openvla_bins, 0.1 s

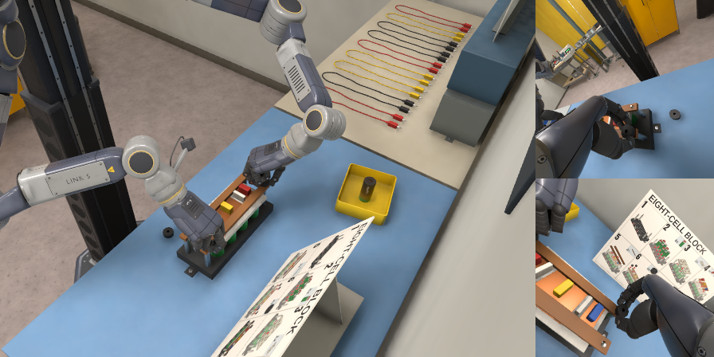R -129 132 927, -4 68 73, 89 36 -28, 17, tips 14 29 124, 24 60 126, 6 63 125, -10 43 56, -22 42 51. L -8 4 1056, -6 68 73, 99 12 -4, 18, tips 15 -30 124, 24 -63 125, 6 -62 125, -10 -42 56, -22 -42 51. Base. Camera 889, 5 -68 -73

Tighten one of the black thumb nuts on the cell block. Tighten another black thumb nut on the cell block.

128 128 128 126 158 160 7 128 128 128 128 128 128 128 128 128 128 128 128 128 128 128 128 129 128 126 158 160 8 128 128 128 128 128 128 128 128 128 128 128 128 128 128 128 128 128 128
